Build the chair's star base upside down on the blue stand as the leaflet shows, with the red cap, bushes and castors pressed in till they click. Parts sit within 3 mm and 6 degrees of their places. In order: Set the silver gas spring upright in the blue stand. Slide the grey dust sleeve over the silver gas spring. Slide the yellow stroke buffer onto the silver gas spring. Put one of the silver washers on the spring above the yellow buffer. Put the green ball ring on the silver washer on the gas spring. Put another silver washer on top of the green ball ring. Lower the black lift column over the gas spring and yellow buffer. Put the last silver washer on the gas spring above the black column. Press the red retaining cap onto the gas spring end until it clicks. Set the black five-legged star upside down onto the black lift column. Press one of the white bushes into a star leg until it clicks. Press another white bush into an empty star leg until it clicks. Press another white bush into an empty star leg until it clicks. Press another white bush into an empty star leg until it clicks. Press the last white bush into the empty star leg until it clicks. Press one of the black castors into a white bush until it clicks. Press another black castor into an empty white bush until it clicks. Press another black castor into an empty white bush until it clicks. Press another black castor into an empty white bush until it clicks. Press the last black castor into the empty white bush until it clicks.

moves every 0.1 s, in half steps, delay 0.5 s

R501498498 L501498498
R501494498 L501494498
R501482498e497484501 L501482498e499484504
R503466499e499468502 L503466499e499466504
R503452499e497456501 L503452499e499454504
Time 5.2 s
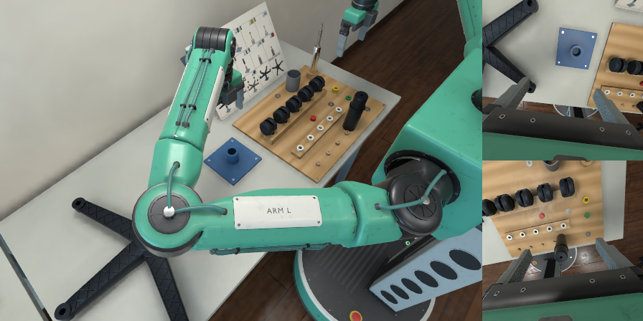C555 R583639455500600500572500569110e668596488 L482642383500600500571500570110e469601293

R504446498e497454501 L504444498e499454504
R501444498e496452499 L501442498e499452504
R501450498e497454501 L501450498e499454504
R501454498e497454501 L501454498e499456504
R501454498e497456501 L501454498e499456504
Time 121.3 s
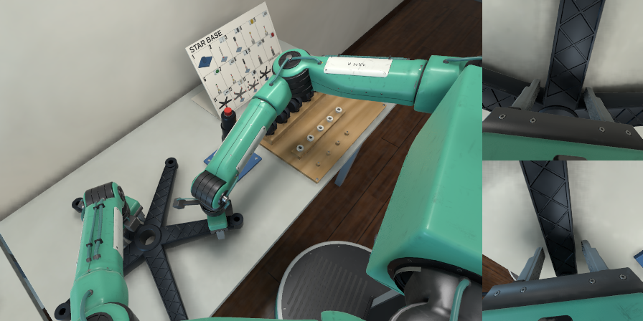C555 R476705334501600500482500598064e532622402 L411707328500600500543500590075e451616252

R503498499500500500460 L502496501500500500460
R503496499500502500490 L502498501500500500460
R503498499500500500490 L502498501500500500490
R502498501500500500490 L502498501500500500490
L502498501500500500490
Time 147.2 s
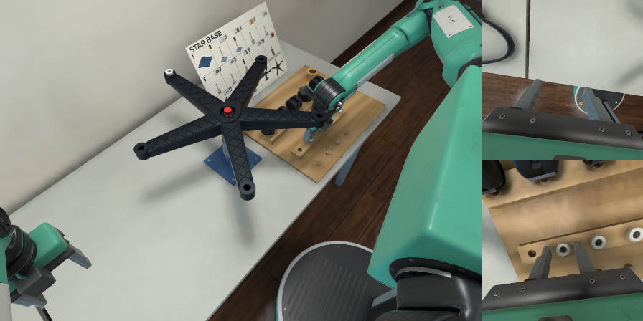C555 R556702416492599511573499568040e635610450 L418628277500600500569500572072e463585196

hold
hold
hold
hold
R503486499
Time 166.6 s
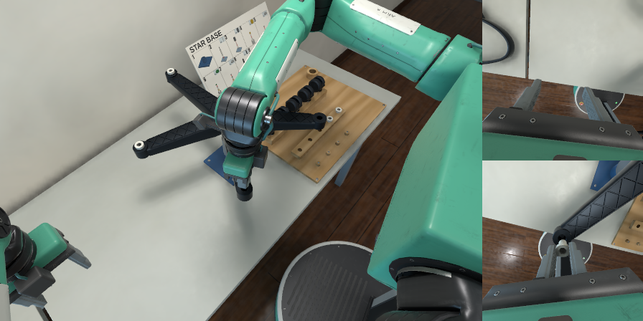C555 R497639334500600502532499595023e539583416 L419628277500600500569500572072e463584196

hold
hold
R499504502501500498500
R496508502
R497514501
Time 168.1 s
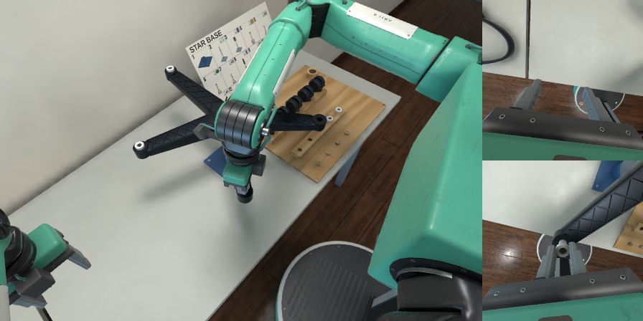C555 R496647334500600503532497595023e537587415 L418628276500600500569500572072e463584196

R504534501504500501500
R504530505
R503526507
hold
R502520508
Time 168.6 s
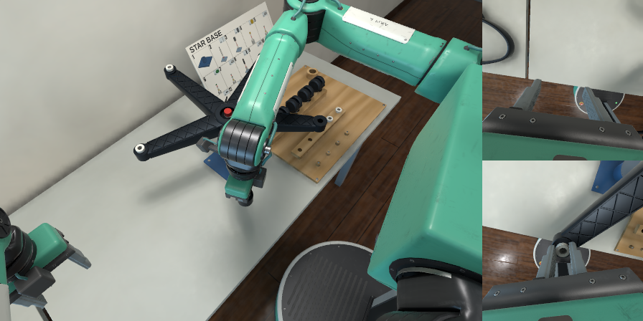C555 R496653333499600509532492594023e535588412 L418628277500600500569500572072e463584196

R502502508498500499500
R502482508494500498500
R501470513489500498500
R502460516485500497500
R501454517485500497500
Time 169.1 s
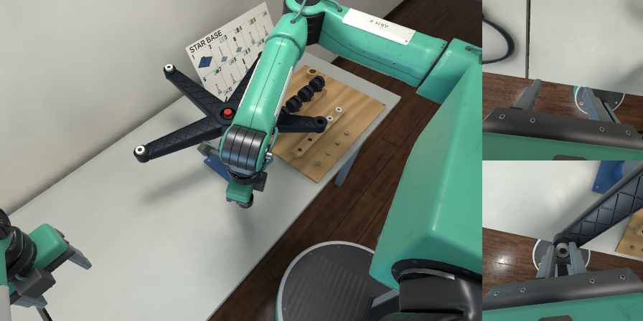C555 R496655332499599510532491594023e534588411 L419628276500600500569500572072e463584196

R502454516485500497500
R501460513489500498500
R501470510493500500500
R501484506
hold
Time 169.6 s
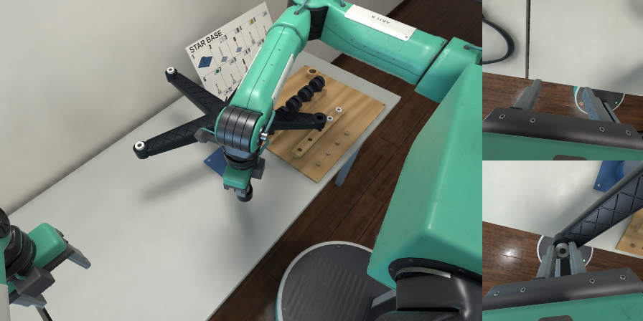C555 R496647335501600499532501595023e539588417 L418628277500600500569500572072e463584196

hold
R504510498509500501500
R506524494513498502500
R507532493515498503500
R507528493515498503513
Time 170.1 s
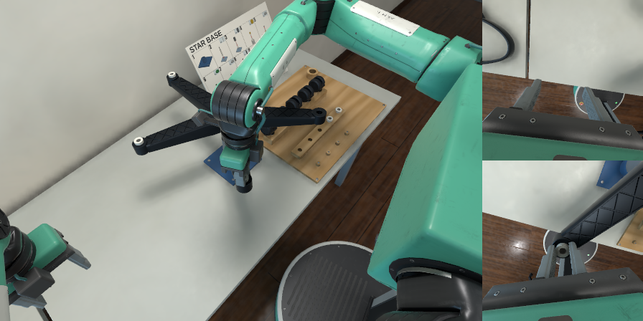C555 R496642337502600492532507595023e542588421 L418628276500600500569500572072e463584196

R505516496
hold
hold
R504494501
R506474502500502500500
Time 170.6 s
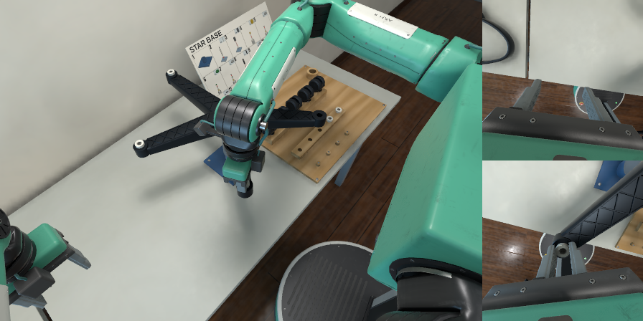C555 R496648335500600501531499595031e539588417 L418628276500600500569500572072e463584196

R512454508500502500504
R530450534498504499500
R553458562497508498500
R566474581498510496500e575490572
R572488587498510496500e585492571
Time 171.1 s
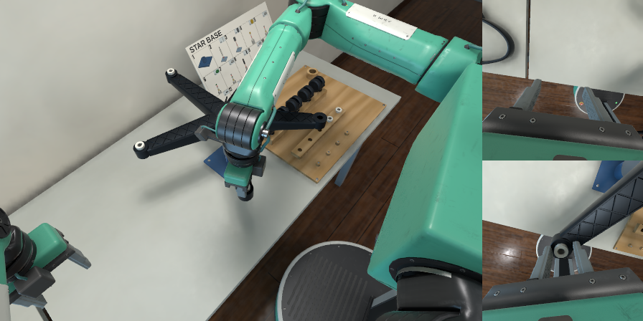C555 R496647335501600502531498595036e538587416 L418628277500600500569500572072e463584196

R573498589499508497500
R574502588499508497500
R574504588498510496500
R574504588498510496500
R574504591498510496500
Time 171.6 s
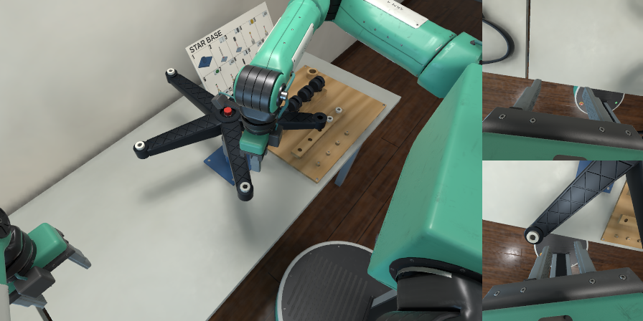C555 R509638351502600500538499593040e554582431 L418628277500600500569500572072e463584196

R574504591498508496500e628514542
R574506588498508496500e625510528
R574506588498510496500e631510520
R572504587498510496500
R571504588499510497500
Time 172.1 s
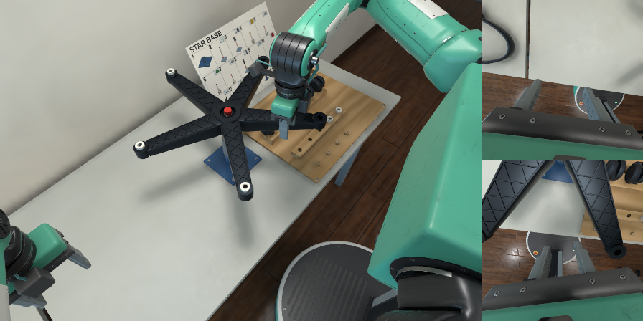C555 R528639375505600498545499589040e584586447 L418628277500600500569500572072e463584196

R571504588501508496500
R572506587499508494500
R572506587498510496500
R569508587499510497500e607508473
R569518584499510497500
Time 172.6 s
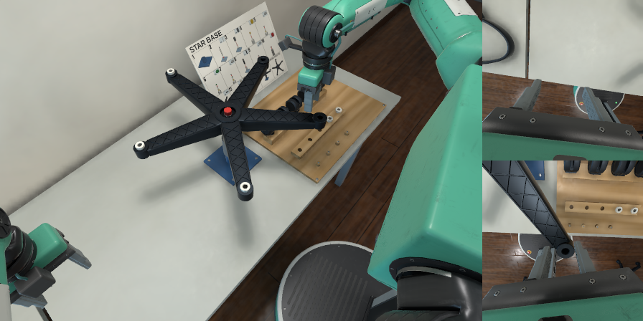C555 R545640396507600495552500586040e613589452 L419628277500600500569500572072e463585196

R568534582499510497500
R562554573498508496500
R551570563498508496500
R537588546499510497500
R525600531499510497500
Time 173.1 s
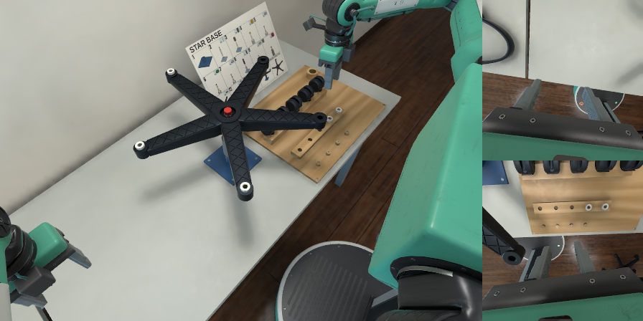C555 R566643421510599493560500580040e651594446 L419628277500600500569500572072e463584196

R515606517499508497500
R507608507499508497500
R503610502499510497500
R501606498499510497500
R501584498
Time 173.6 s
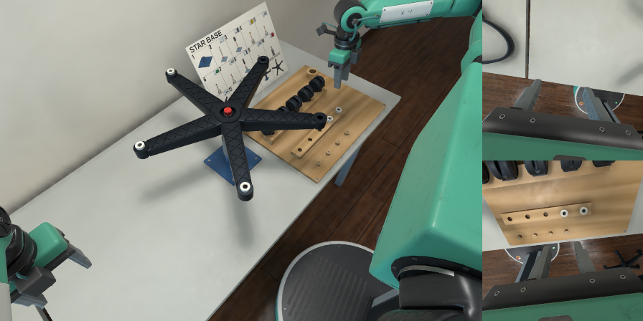C555 R578664436513599489566499575040e663596440 L419628277500600500569500572072e463584196

R501558498500504500500
R501530498
hold
R501498498
hold
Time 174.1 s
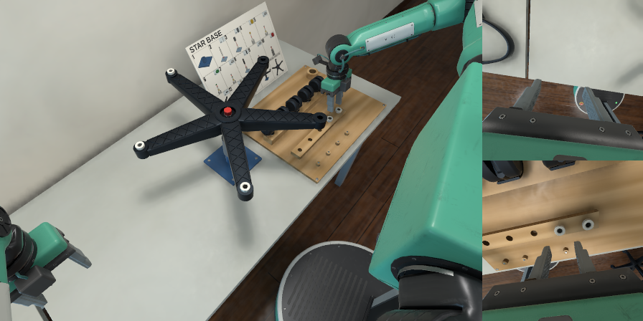C555 R579690438515598487571498570040e657599443 L419628277500600500569500572072e463584196

hold
hold
R499498497
hold
R499498497
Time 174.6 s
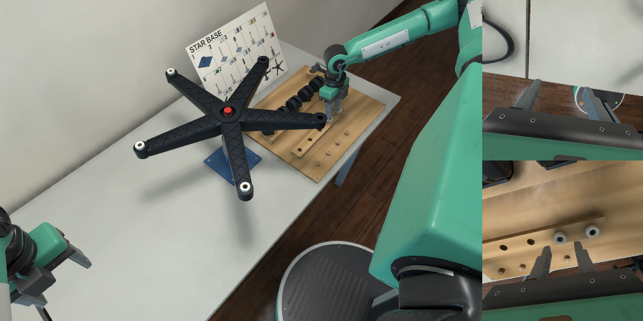C555 R579696438515598487572498569040e655601444 L419628277500600500569500572072e463584196

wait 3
R499518497498500499500e484498509
R501536496
R499536497
R504526498
R501512498499500502500
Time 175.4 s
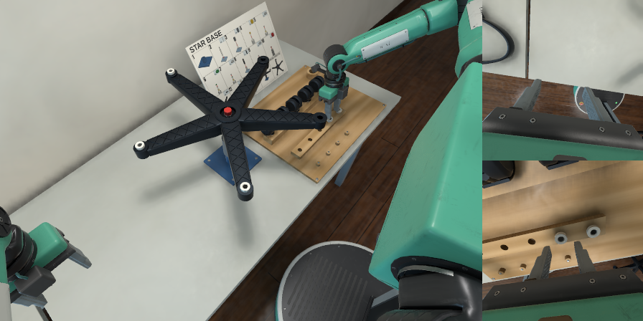C555 R579696437515598487572498569040e654601444 L419628277500600500569500572072e463584196

hold
R501498498
R501498498500500500460
hold
hold
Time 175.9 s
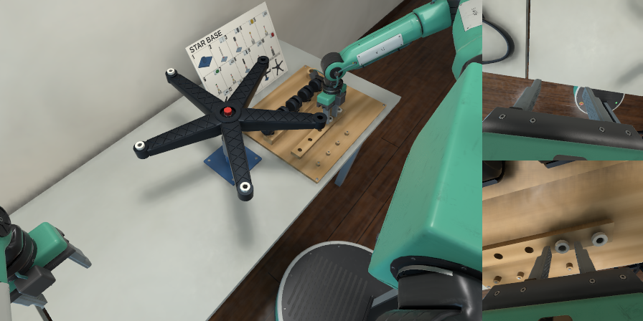C555 R579703437515598486572498569040e651602446 L418628277500600500569500572072e463584196

hold
hold
hold
R503486499
R503474499
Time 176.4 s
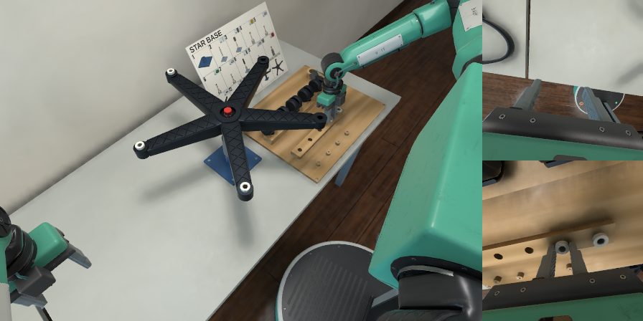C555 R579703437515598486572499569023e651602446 L419628277500600500569500572072e463584196

R501464498
R501458498
R501446498500498500500
R499432497500496500500
R497414491500494500500
R492398483500492500500
R487392472500490500500
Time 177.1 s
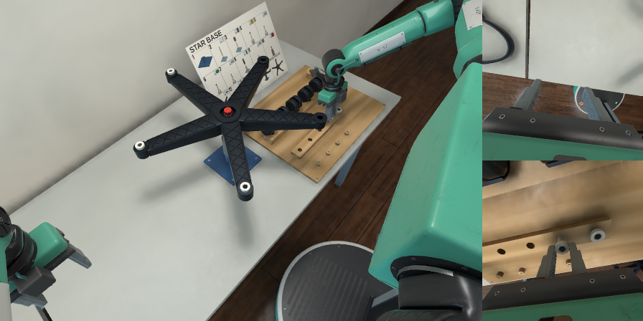C555 R579698437515598486572499569023e654601445 L419628277500600500569500572072e463584196

R481398463500490500500
R475404452500490500500
R468412443500492500500
R462420434498492499500
R459428425498490499500e432482527 Le498502503
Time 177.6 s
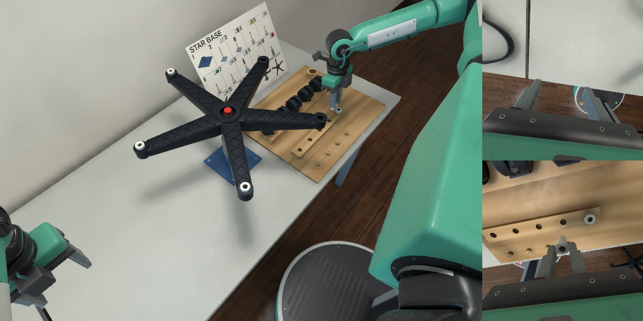C555 R578676434515598487569499573023e659598442 L419628277500600500569500572072e463584196

R455436420500490500500
R455440417500492500500
R456446415500492500500
R455448417500492500500
R455460420497492501500e394474511
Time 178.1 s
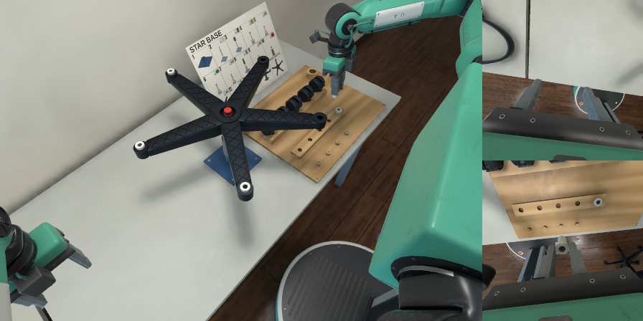C555 R569653420516598488562499578023e649595447 L419628277500600500569500572072e463584196

R461472426497492501500e405472506
R476496450
R488516475499498502500
R500518493499498502500
hold
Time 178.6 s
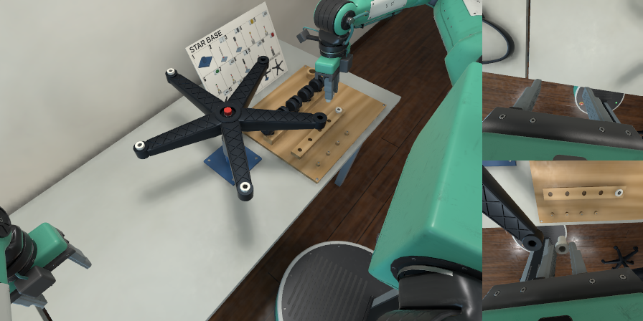C555 R556638398517598490556499583023e623589452 L419628277500600500569500572072e463584196

R502500501
hold
hold
R503504499502500501500
R503508499502500504500
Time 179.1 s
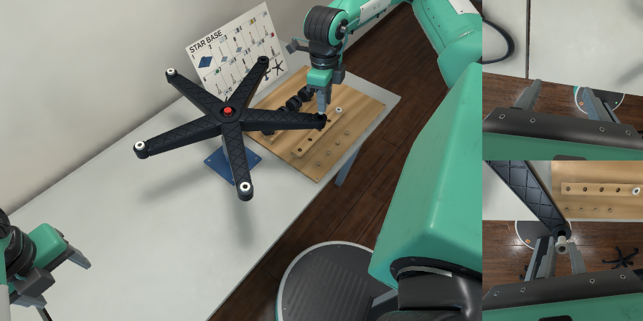C555 R551639389516598490553500585023e615588452 L418628277500600500569500572072e463584196

R503516499
R503520499
R503524499
R503524499
R503526499501500503500
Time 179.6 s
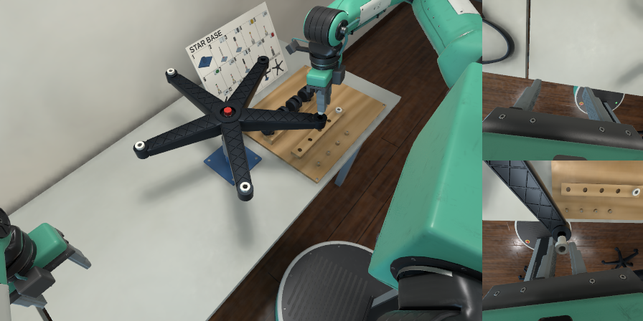C555 R551639389516598491553499585023e615588452 L418628277500600500569500572072e463584196

R503526499
R503526499501500506500
R503526499502500508500
R506528499501500510500
R507528500500500507500
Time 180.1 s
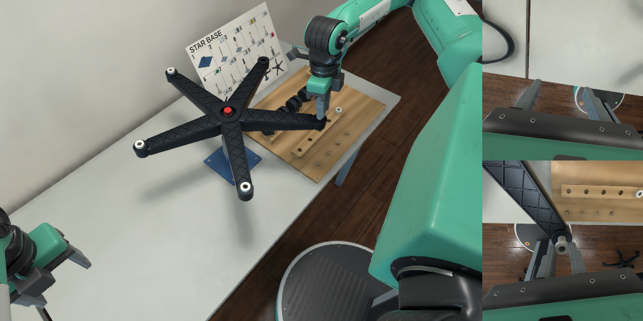C555 R552645389515598491553500585023e615591452 L419628277500600500569500572072e463584196

R502540501501500506500
R500552500499500504500
R500540500
hold
R498524503
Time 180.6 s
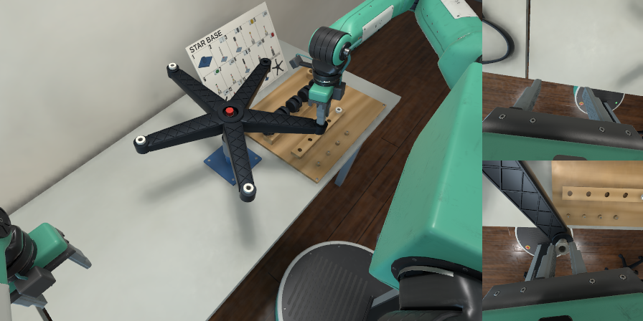C555 R553651389509599492553502585023e619594452 L419628277500600500569500572072e463584196

R498522503
R497502505501502496500e489494502
R495482504500502493500e483484501 Le500500500
R492468502499500487500
R490460501498500484500
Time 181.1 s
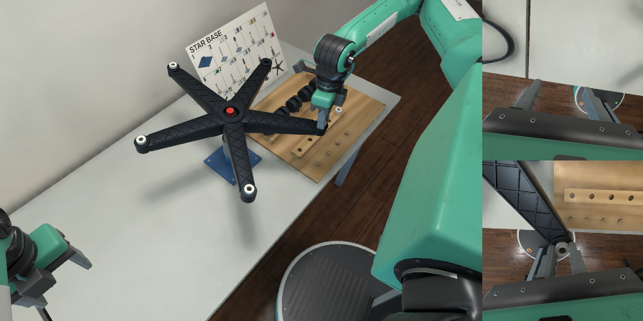C555 R553655389506599492552503585023e620596452 L419628276500600500569500572072e463584196

R487454501498500484500
R486454500498500484500
R488462499499500487500
R492472502500500493500
R497484501499500497500
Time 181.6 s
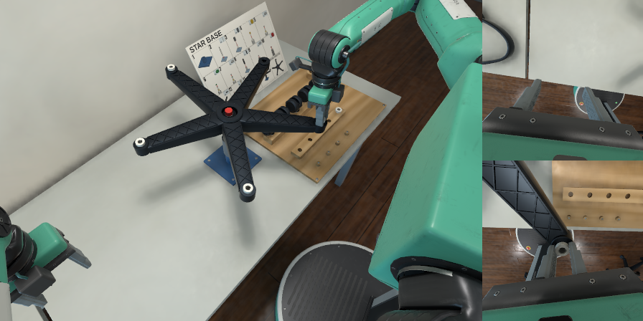C555 R551651389513599491553501585023e615593453 L418628277500600500569500572072e463584196

hold
R503498499
hold
hold
hold
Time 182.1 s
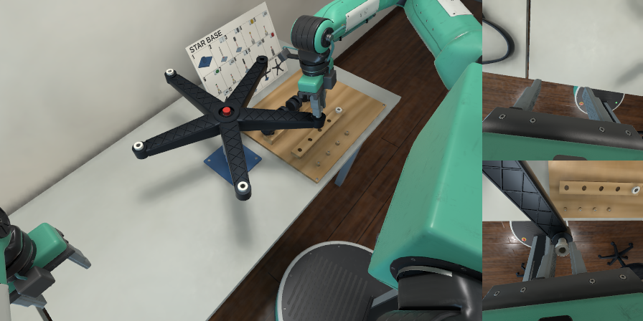C555 R548641390524597490553496585023e608589452 L418628277500600500569500572072e463584196

hold
R503500502
hold
hold
hold
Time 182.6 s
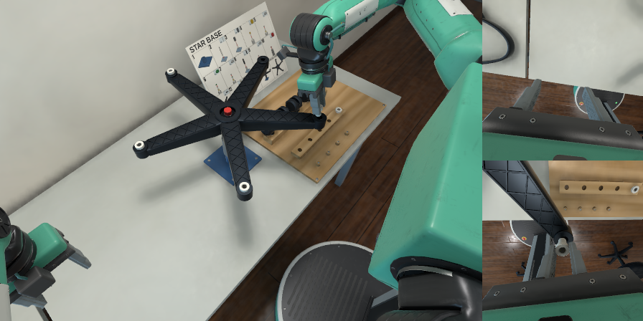C555 R548641390524596490553496585023e608589452 L418628277500600500569500572072e463584196

R508494498501500506500
R514490497501500510500
R515488496501500513500
R514490497499500512500
hold
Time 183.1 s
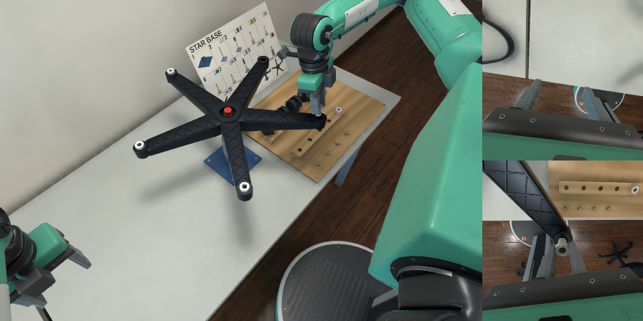C555 R549641390524596490553496585023e609589452 L418628277500600500569500572072e463584196

hold
hold
hold
R503498499502500501500
R501502498508500510500
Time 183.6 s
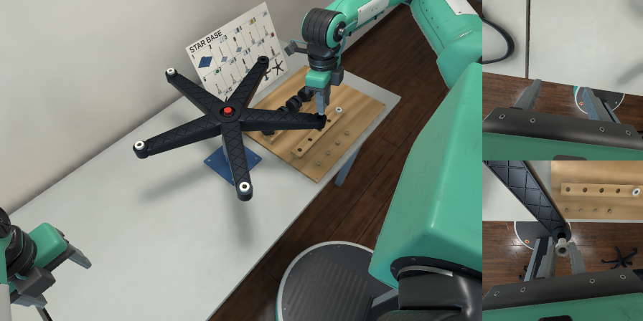C555 R551639389516598490553500585023e615589452 L419628277500600500569500572072e463584196

R498506499512500518500
R501508498510500514500
R503510499e506496502
R503512499 Le499498502
R502512501
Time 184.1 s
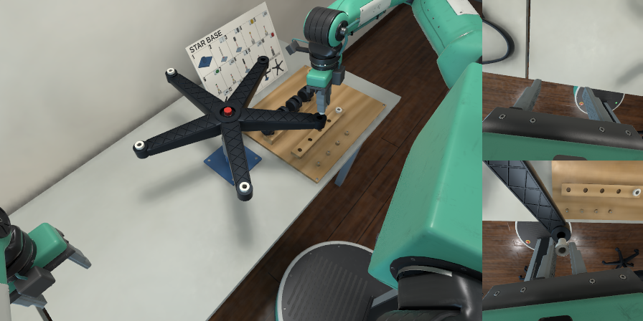C555 R551639390516598490553500585023e615589452 L418628277500600500569500572072e463584196

R503510499
R503512499
R503510499
R503510499499500502500
R503510499
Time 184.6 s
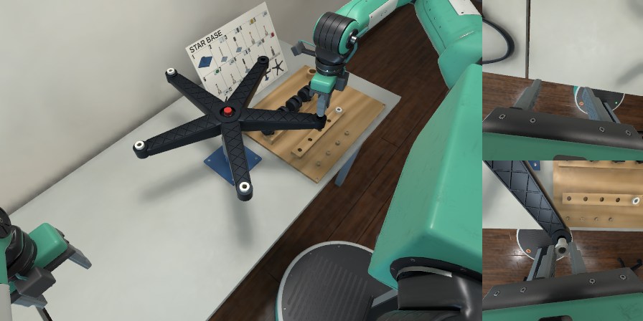C555 R551642389507600497553499585023e616588452 L418628277500600500569500572072e463584196

R501512498
R500512500
R500512500
R500512500501500503500
R503512499
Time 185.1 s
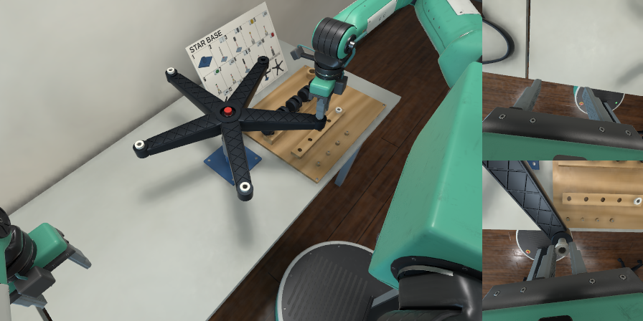C555 R551645389507600496553499585023e617589452 L418628277500600500569500572072e463584196

R497496501
hold
R497496501500500500500
hold
hold
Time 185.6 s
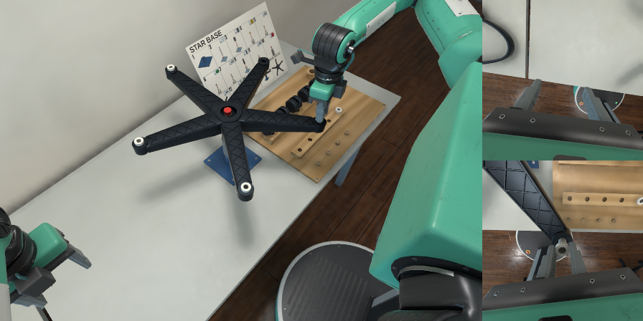C555 R551648389507600496553499585023e617591452 L419628277500600500569500572072e463584196

hold
R497484501
R497468501
R500462500
R501468498500500500500
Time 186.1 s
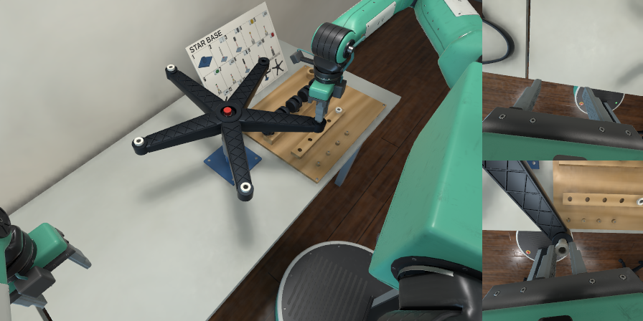C555 R551648389507600496553500585022e617591452 L419628277500600500569500572072e463584196

R503480499
hold
R502498501
hold
hold
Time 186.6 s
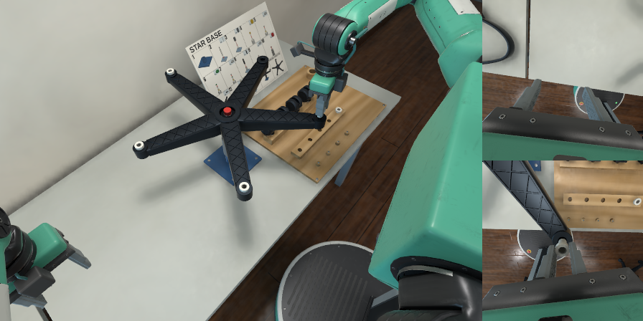C555 R550641390507600496553500585022e616588452 L418628277500600500569500572072e463584196

hold
R503504499501500506500
R503508499501500513500
R503510499
R504508501
R503510499
